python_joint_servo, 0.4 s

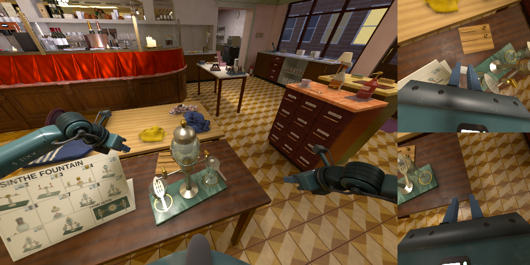R joints 15 88 -36 124 -124 42 33, 430 -348 998, 57 15 -81, 26 -97 0, 26. L joints 56 65 -55 108 -113 69 21, 529 303 1060, 49 -16 -86, -31 -95 0, 16. Torso joints 497. Base. Head 0 36. Camera 117 0 1440, 81 0 -59, 0 -100 0
right.servo_j([0.268, 1.534, -0.636, 2.173, -2.160, 0.728, 0.583])
right.gripper.move(0.026)
left.servo_j([0.981, 1.130, -0.952, 1.881, -1.972, 1.202, 0.371])
left.gripper.move(0.016)
torso.move(0.497)
base.move(0.000, 0.000, 0.000)
head.move(0.000, 0.629)

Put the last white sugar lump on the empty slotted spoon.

left.servo_j([0.920, 1.161, -0.962, 1.900, -1.841, 1.110, 0.073])
left.gripper.move(0.014)
